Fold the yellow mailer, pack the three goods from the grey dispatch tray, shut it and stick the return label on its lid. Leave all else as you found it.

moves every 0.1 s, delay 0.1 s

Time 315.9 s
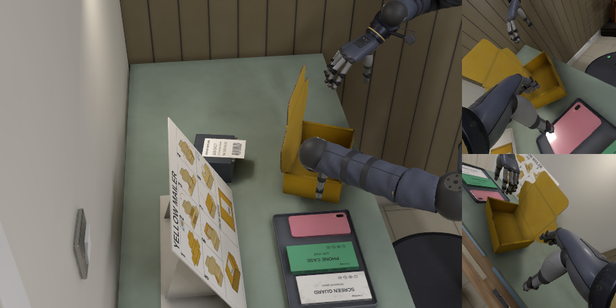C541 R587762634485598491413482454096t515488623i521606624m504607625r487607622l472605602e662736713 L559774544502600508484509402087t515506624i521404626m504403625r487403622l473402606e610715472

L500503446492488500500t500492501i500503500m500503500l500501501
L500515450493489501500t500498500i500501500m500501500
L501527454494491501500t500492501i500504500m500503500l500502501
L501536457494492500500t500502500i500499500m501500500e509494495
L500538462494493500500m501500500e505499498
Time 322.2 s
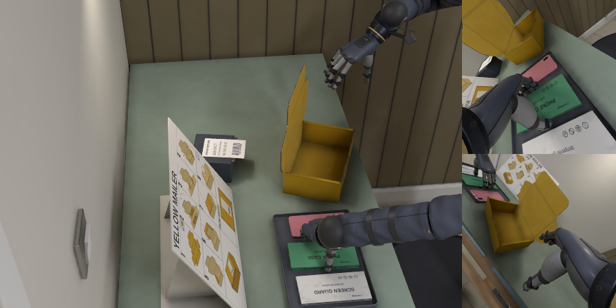C541 R587762634485598492413482454096t515488623i521606624m504607625r487607622l472605602e662736713 L559800510500600501509501400073t515497625i521409626m504408625r488407622l472412609e622713464

hold
L500492500
L500483500
L500478499
L501476502500499500500
L501466513500493500500
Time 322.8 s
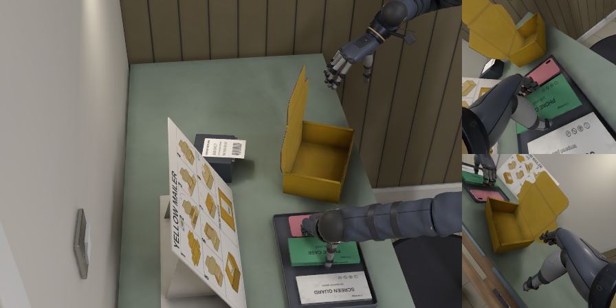C541 R587762634485598492413482454096t515488623i521606624m504607625r487607622l472605602e662736713 L559794510500600501509501400072t515497625i521410626m504408625r488407622l472412609e623710463

L502457526500485500500
L504459535500480500500
L505467539501479500500
L504481540501478500500
L503491540500477499500
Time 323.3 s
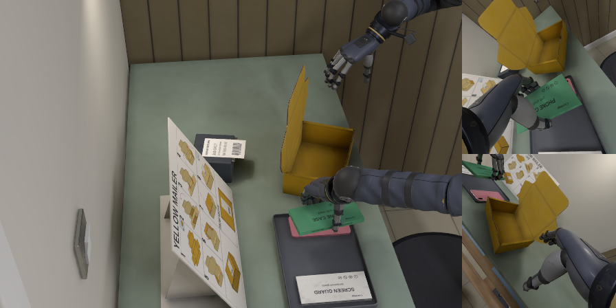C541 R588762634485598492413482454096t515488623i521606624m504607625r487607622l472605602e662736713 L560776523499600500535501406072t515497625i521410626m504408625r488407622l472412609e628700459

L504497539501477499500
L504498539501478500500t499482499m501506500r500503500
L504498539500478500500
L503499543500477500500
L503500546500475501500
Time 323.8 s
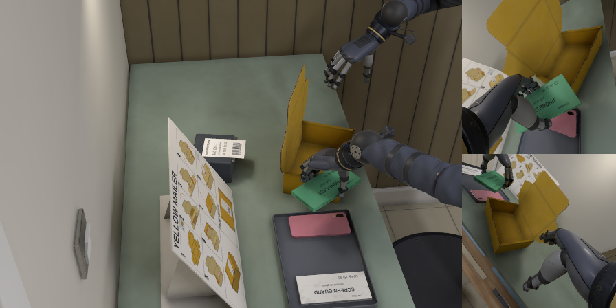C541 R587762634485598492413482454096t515488623i521606624m504607625r487607622l472605602e662736713 L562773544500600501569500427072t515496624i521410626m504408625r488407622l472412609e623706462

L502502548500478501500
L502504548500483501500
L503506548500486500500
L503507548500487500500
L503507548500488500500
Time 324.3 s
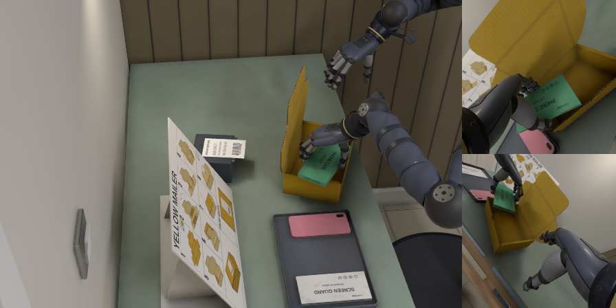C541 R587762634485598492413482454096t515488623i521606624m504607625r487607622l472605602e662736713 L564775569499600501590501456072t515496624i521410626m505408625r488407622l472412609e609728480

L503507546500488500500
L502505530499492500500
hold
L501500500500500501500
hold
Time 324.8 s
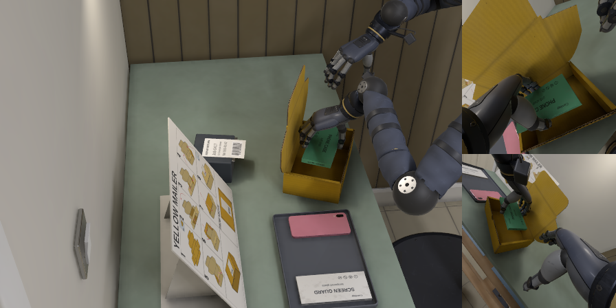C541 R587762634485598491413482454096t515488623i521606624m504607625r487607622l472605602e662736713 L565777588499600500596501472072t515496624i521410626m505408625r488407622l472412609e601741500

hold
hold
hold
hold
hold
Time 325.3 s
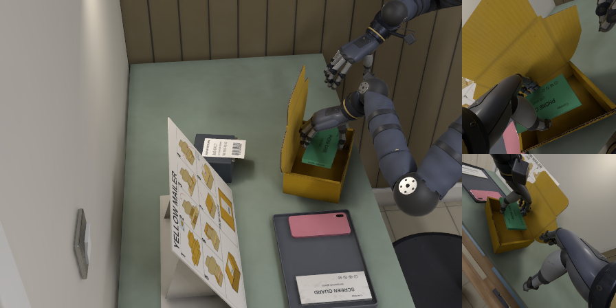C541 R587762634485598491413482454096t515488623i521606624m504607625r487607622l472605602e662736713 L565777587499600500596502471072t515496624i521410626m505408625r488407622l472412609e602741500

hold
hold
hold
hold
hold
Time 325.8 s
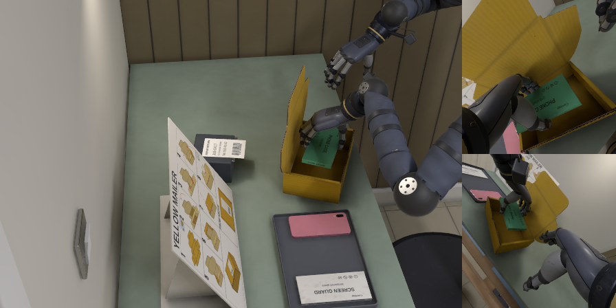C541 R587762634485598492413482454096t515488623i521606624m504607625r487607622l472605602e662736713 L565777587499600500596501471072t515496624i521410626m505408625r488407622l472412609e602741500

hold
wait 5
L500515500
L500531499
L500538499
L500535499e508508500
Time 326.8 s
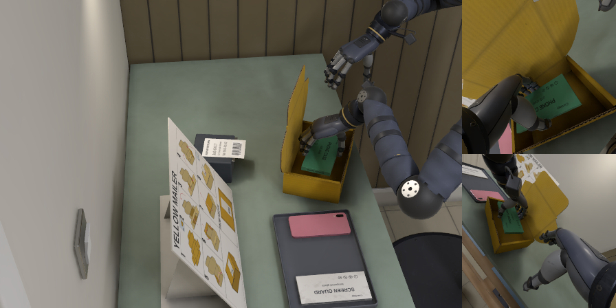C541 R587762634485598492413482454096t515488623i521606624m504607625r487607622l472605602e662736713 L565788587499600500596501471072t515496624i521410626m505408625r488407622l472412609e605745500

L501529500e506506500
L500523500e505505501
L500517500
L500513499
hold
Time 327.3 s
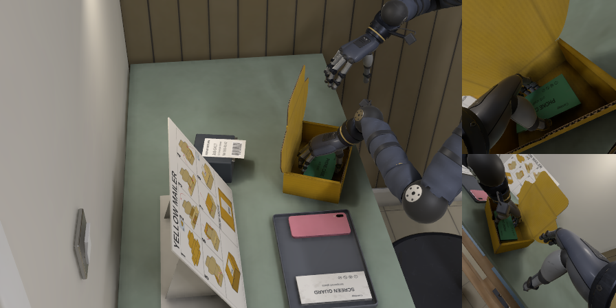C541 R587762634485598491413482454096t515488623i521606624m504607625r487607622l472605602e662736713 L565800587499600500596501471072t515496624i521410626m505408625r488407622l472412609e607747500

L500502500
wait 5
Lt501483500r499503500
Lt501489500i500506500m500504500r500502500
Lt500497500i500501500m500501500r500501500
Lt500501500i500499500m500499500r500499500l500499500
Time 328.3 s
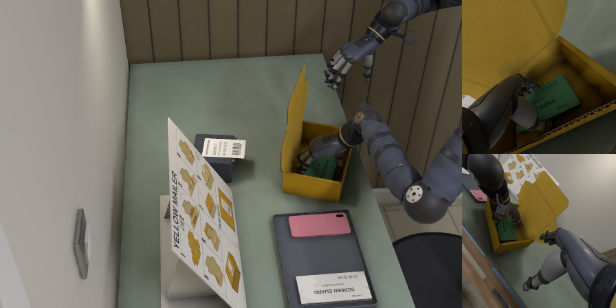C541 R587762634485598492413482454096t515488623i521606624m504607625r487607622l472605602e662736713 L565800587499600500596501471073t515497624i521409626m504408625r487407622l472412609e608747500

Lt499502500i500497500m500497500r500497500l501500500
Lt500503500i500496500m500496500r500496500l500496499
Lt500506500i500495500m500494500r500494500l500493498
Lr500497500l499491496
Lm500498500
Li500499500
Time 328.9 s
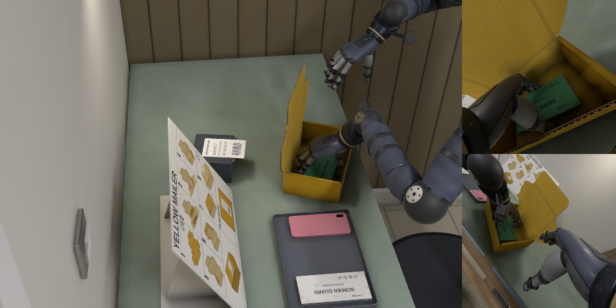C541 R587762634485598492413482454096t515488623i521606624m504607625r487607622l472605602e662736713 L565800587499600500596501471088t515505624i521403626m504402625r487402622l472405607e608747500

hold
L500494500t500499500
L500478500
L500463498
L500459492500501500500
L499463482500504499500
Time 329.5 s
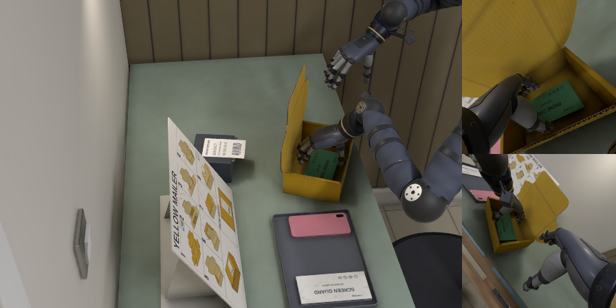C541 R587762634485598491413482454096t515488623i521606624m504607625r487607622l472605602e662736713 L565790586498600501596502471087t515504624i521402625m504402625r487402622l472405607e606745499

L498470466500509500500e502467462
L497476453500514500500
L497480444500516499500
L497483440500516499500
L499487439500518500500
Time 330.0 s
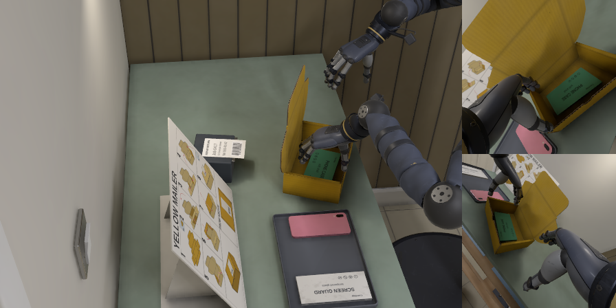C541 R587762634485598491413482454096t515488623i521606624m504607625r487607622l472605602e662736713 L564776564499600500588501452087t515504624i521402625m504402625r487402622l473405607e610727478

L499491440500520500500
L499496444500520499500
L499499448501519499500
L500500451501518500500
L500500452500517500500
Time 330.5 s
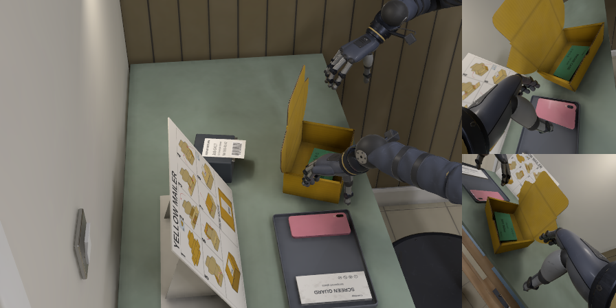C541 R587762634485598491413482454096t515488623i521606624m504607625r487607622l472605602e662736713 L563772534500600501566501425087t515504624i521402625m504402625r487402622l473405607e628701459

L501501453500518500500
L500503452500519500500
L500506450500520500500
L501515450500520500500
L501525450500519500500
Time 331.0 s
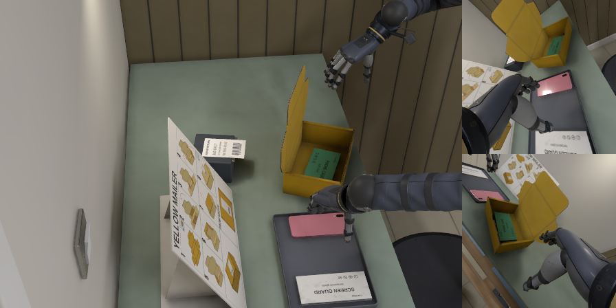C541 R587762634485598491413482454096t515488623i521606624m504607625r487607622l472605602e662736713 L563774508499600501537501407087t515504624i521402625m504402625r487402622l473405607e635692457

L501534451500519500500
L500539453500518500500
L500529467500513500500
L500513486
hold
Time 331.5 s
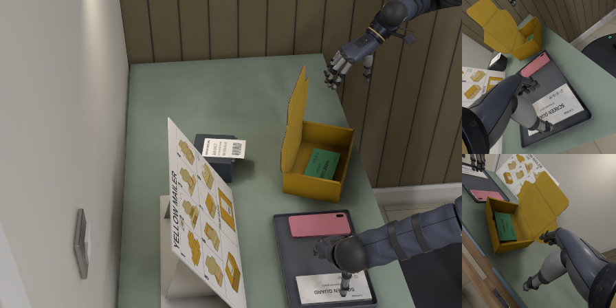C541 R587762634485598492413483454096t515488623i521606624m504607625r487607622l472605602e662736713 L563790486500600502510502400087t515504624i521402626m504402625r487402622l473405607e629702459

L501499501
hold
hold
hold
hold
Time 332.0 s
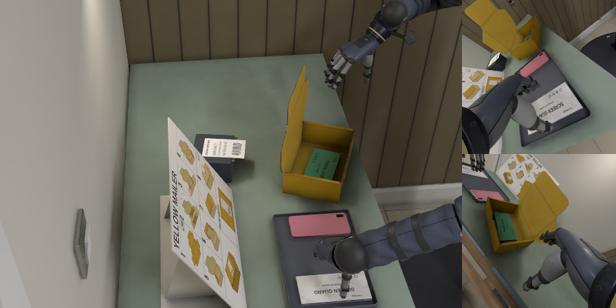C541 R587762634485598492413482454096t515488623i521606624m504607625r487607622l472605602e662736713 L563790486500600502509502400087t515504624i521402626m504402625r487402622l473405607e629702459

hold
hold
hold
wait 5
L499512500
L499523500500501500500
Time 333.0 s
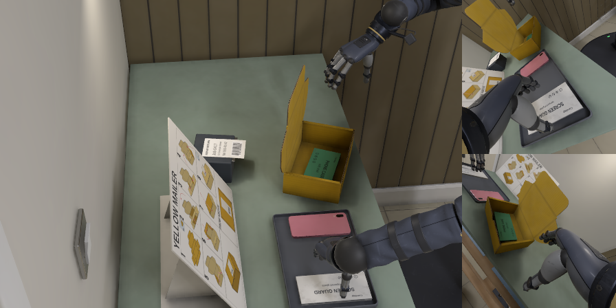C541 R587762634485598491413482454096t515488623i521606624m504607625r487607622l472605602e662736713 L563790486499600501510501400087t515504624i521402626m504402625r487402622l473405607e629702459

L500522501
L500513500
L500509500
L500508501
L500505500
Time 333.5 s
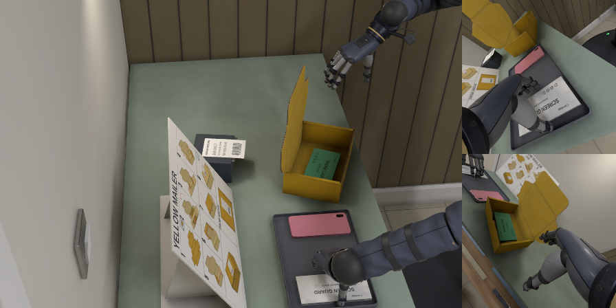C541 R587762634485598492413482454096t515488623i521606624m504607625r487607622l472605602e662736713 L563799486500600502509502400087t515504624i521402626m504402625r487402622l473405607e626707461

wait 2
Lm499500500
Lt500501500
Lt500491500i500508500m500508500r500508500l500509502
Lt500487500i500512500m500512500r500512500l500512502
Lt500487500i500511500m500512500r500512500l500506501
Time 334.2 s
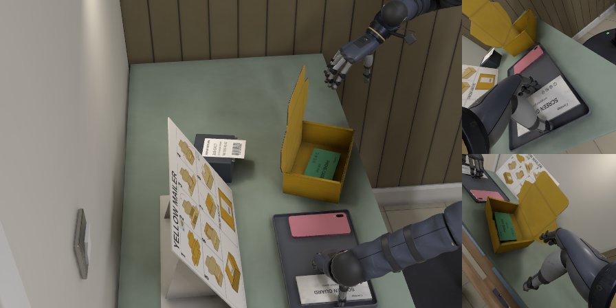C541 R587762634485598492413482454096t515488623i521606624m504607625r487607622l472605602e662736713 L563800486500600501509501400079t515501624i521407626m504405625r487406622l473410609e626708461

Lt500499500i500499500r500506500
Lt500491501i499501500m500499500r501500500l500495500
Lt500484501i499505501m500501500r501500500
Lt500478500i500509501m500502500r500501500
Lt500480500m500504500r500501500
